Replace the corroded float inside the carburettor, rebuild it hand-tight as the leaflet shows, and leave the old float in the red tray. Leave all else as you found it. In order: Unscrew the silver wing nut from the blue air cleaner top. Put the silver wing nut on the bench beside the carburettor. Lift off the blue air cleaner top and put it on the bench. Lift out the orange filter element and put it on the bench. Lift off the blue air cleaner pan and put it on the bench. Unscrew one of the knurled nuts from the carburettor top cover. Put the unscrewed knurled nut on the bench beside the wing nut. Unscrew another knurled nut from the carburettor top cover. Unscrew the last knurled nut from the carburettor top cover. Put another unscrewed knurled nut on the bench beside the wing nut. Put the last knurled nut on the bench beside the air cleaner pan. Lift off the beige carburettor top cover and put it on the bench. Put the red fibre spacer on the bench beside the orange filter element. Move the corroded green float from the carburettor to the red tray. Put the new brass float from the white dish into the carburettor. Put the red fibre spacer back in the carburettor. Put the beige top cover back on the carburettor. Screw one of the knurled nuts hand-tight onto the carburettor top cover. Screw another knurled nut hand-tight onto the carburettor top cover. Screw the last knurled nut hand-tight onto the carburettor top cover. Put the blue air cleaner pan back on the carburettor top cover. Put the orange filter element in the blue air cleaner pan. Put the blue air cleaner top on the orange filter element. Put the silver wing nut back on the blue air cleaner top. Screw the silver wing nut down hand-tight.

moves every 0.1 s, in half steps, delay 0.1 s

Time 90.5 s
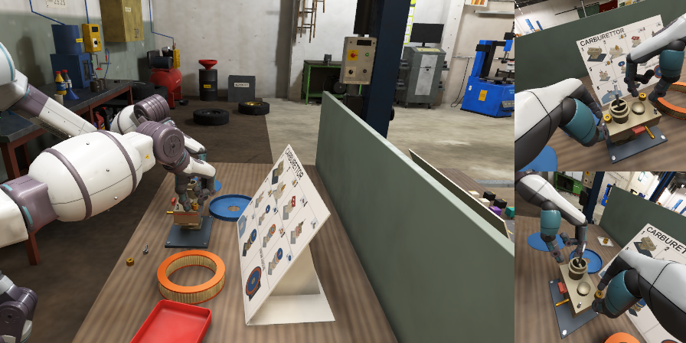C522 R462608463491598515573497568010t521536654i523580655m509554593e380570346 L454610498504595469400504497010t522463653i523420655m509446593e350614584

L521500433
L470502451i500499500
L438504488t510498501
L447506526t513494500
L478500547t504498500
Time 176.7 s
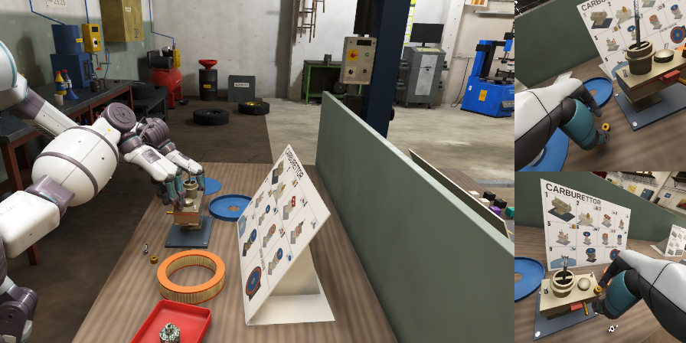C522 R445609462515598514580497440013t521536653i523585656m509554593e383591367 L448633515504598481400503497020t521470653i523414655m509445593e333620591

R558498492i500497499e512486504
R554502542e530496545
R511502566i500501500e528506555
R470502555t510503501i500501501e512514541
R444502508t508506500e490514498
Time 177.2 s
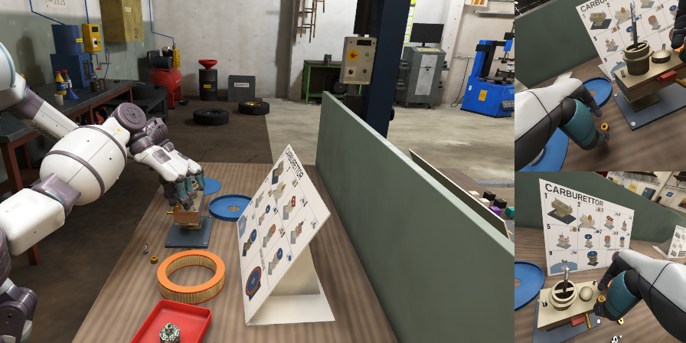C522 R452609466514598515580497440013t519534653i523579654m509554593e385590369 L447633515504598481400504497020t521470653i523414655m509445593e333620591

R446500460t502502500e472508457
R485502433t499500500e470496443
R528500443i500489498e484488457
R558500492e512488504
R554502544i500499500e530494545
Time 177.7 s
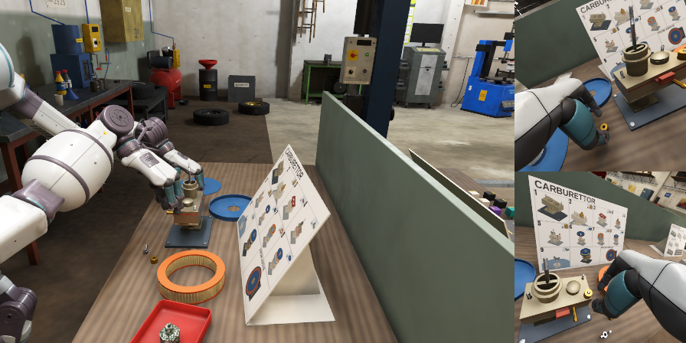C522 R449609456515598515580497440010t522536653i523579655m509554593e381590362 L447632514504598481400504497020t521470653i523414655m509445593e333620591

R511502566i500501500e528504557
R470502557t511503501e512512541
R444502508t509506500e490516498
R446498460t502502500e472508457
R485502433t499500500i499495499e470496443
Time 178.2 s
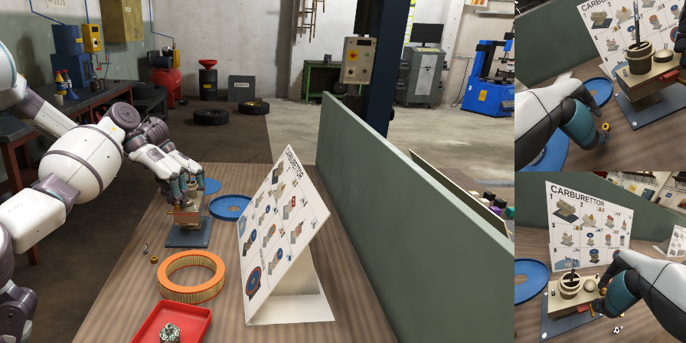C522 R447609466515598514580496440014t523537654i524589656m509554593e384591370 L447633515504598481400503497020t521470653i523414655m509445593e333620591

R528498445i500489498e484486459
R558500492i500497500e512488504
R554502544e530496545
R511504566i500501500e528506555
R470500557t511502501e512512541
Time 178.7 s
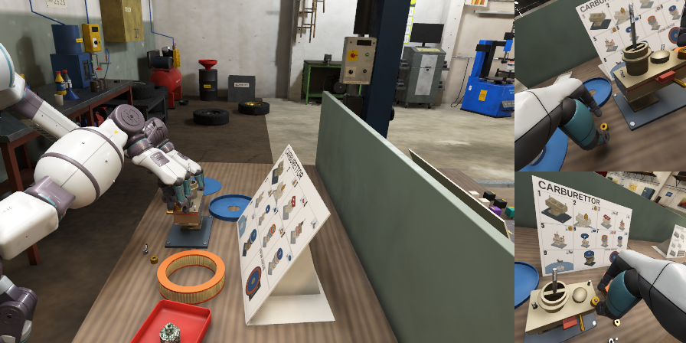C522 R453609462514598515580498440015t510531653i523579655m509554593e383590366 L447633514504598481400504497020t521470653i523414655m509445593e333620591

R444500508500502498500t509506500e490514498
R446500460t502502499e472508457
R485502431t499500499i499495499e470496441
R526500441i499488498e484488457
R556498492i500496499e512488506
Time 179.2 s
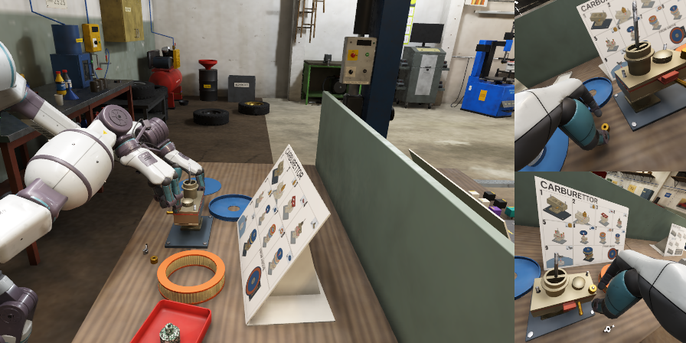C522 R446609459516598515580496440010t522536653i523581655m509554593e381591364 L447633514504598481400504497020t521470653i523414655m509445593e333620591

R554502544i500499500e530496547
R513500567i500501500e528504557
R470500557t511502501e514512541
R444500512t515505501e492514500
R445502462t503502500e472508457
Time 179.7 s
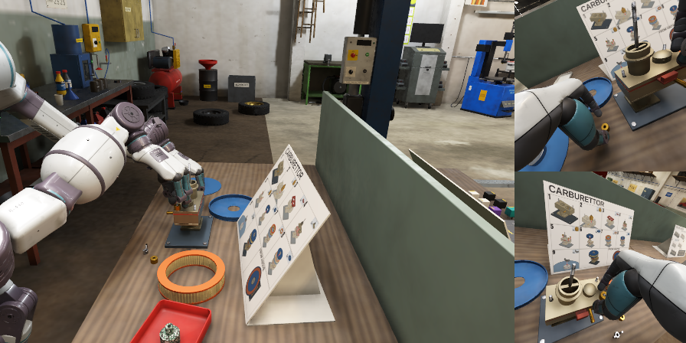C522 R449609467515598515580497440011t521535653i523580655m509554593e385591370 L447633515504598481400504497020t521470653i523414655m509445593e333620591

R485502433t499501500e470496443
R523504437t498500500i499489498e482490457
R552498490i500495499e512490506
R550500546i500499500e530496547
R518502559
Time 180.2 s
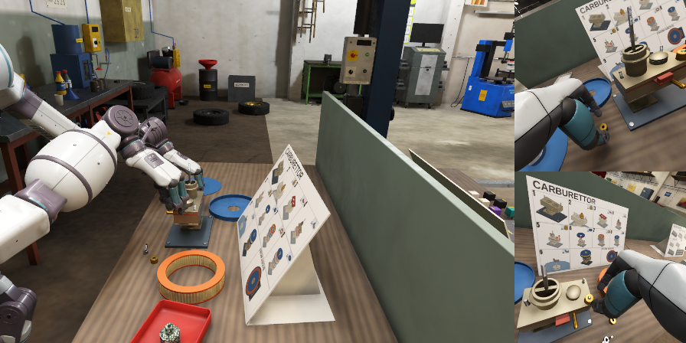C522 R451609458515598515579497439010t518536653i524579654m509554593e381590363 L447632513504598481400504497020t521470653i523414655m509445593e333620591

R487502538t511500501
R480502505t514504501
R485500485t503502500
R493500482
Rt498500500
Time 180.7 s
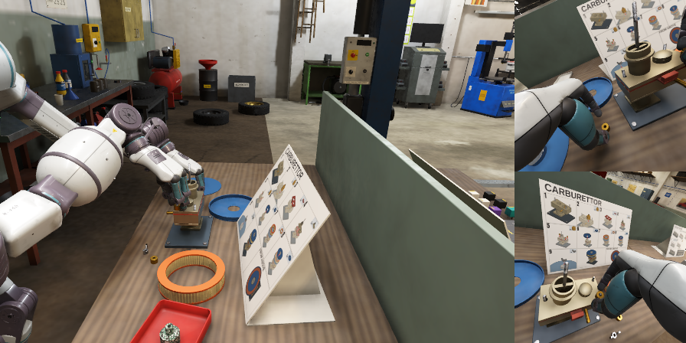C522 R450609463515598515579497439010t523536653i524579655m509554593e384591368 L447633514504598481400504497020t521470653i523414655m509445593e333620591

hold
hold
hold
hold
hold
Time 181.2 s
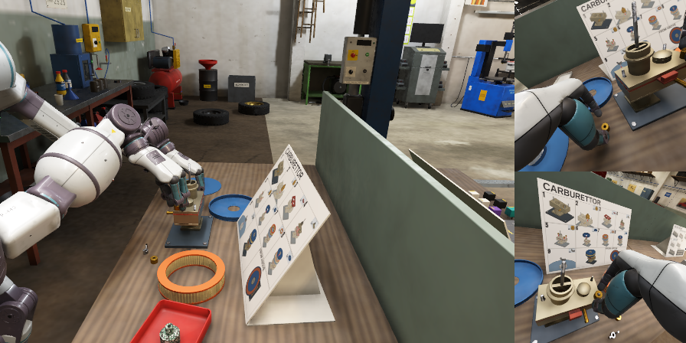C522 R450609463515598515579497439010t521536653i524579655m509554593e383591367 L447633515504598481400504497020t521470653i523414655m509445593e333620591

R500468500t500496500i499504500
R500442498500498500500t500493500i499507500e516472499
R496446488500486500500
R489478478500474500500t500497500
R487498471500466500500
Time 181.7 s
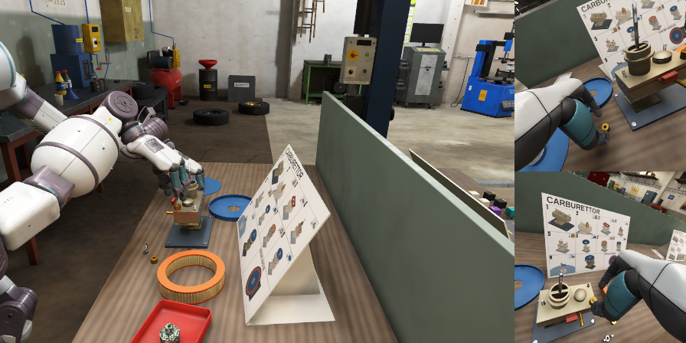C522 R449601462514598515583496444019t521530653i523586655m509554593e385587366 L447633515504598481400504497020t521470653i523414655m509445593e333620591

R489500474500462500500
R491502476500458500500
R493504478500458500500e461478430
R491506478500458500500
R491508478500458500500
